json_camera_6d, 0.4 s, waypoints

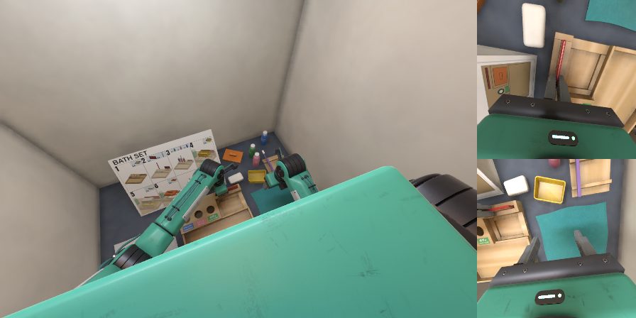R 148 103 801, -9 38 92, 92 -31 22, 72. L -72 147 887, 13 51 85, 39 76 -51, 5. Base. Head -21 57. Camera 888, 0 -54 -84
{"right": {"position": [0.148, 0.103, 0.801], "rotation": [-0.370, -0.873, 0.319, 0.925, -0.313, 0.217], "gripper": 0.072}, "left": {"position": [-0.072, 0.147, 0.887], "rotation": [0.912, -0.398, 0.098, 0.388, 0.764, -0.515], "gripper": 0.005}, "base": [0.000, 0.000, 0.000], "head": [-0.370, 0.994]}

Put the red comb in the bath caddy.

{"right": {"position": [0.148, 0.103, 0.802], "rotation": [-0.370, -0.873, 0.319, 0.925, -0.313, 0.217], "gripper": 0.032}, "left": {"position": [-0.072, 0.147, 0.887], "rotation": [0.914, -0.394, 0.095, 0.384, 0.768, -0.513], "gripper": 0.026}, "base": [0.000, 0.000, 0.000], "head": [-0.369, 0.994]}
